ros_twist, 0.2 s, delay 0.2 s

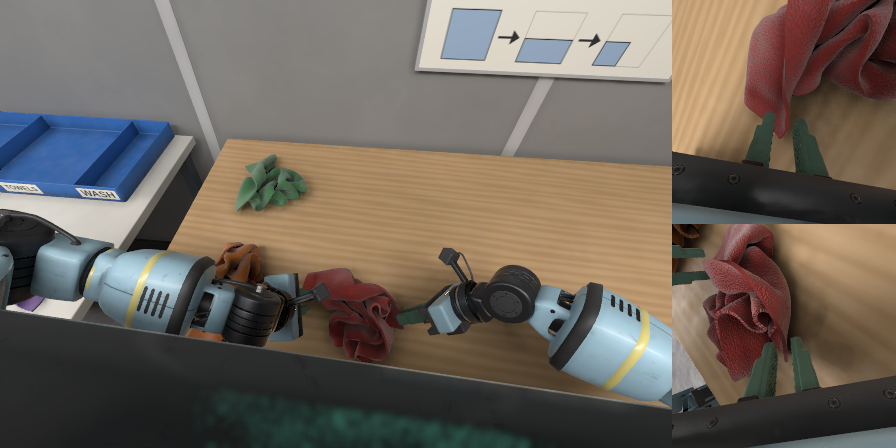R 369 -92 838, 8 63 -77, 72 -57 -39, 17. L 375 119 835, 55 -19 -81, -83 -22 -51, 22. Base. Head 8 50. Camera 89 11 1436, 64 9 -77, 14 -99 0

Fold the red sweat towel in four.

right_twist: {linear: {x: 0.001, y: 0.015, z: -0.016}, angular: {x: 0.00, y: 0.00, z: 0.00}}
right_gripper: {position: 0.017}
left_twist: {linear: {x: 0.012, y: -0.008, z: -0.015}, angular: {x: 0.00, y: 0.00, z: 0.00}}
left_gripper: {position: 0.022}
cmd_vel: {linear: {x: 0.000, y: 0.000}, angular: {z: 0.00}}
head: {pan: 0.00, tilt: 0.00}
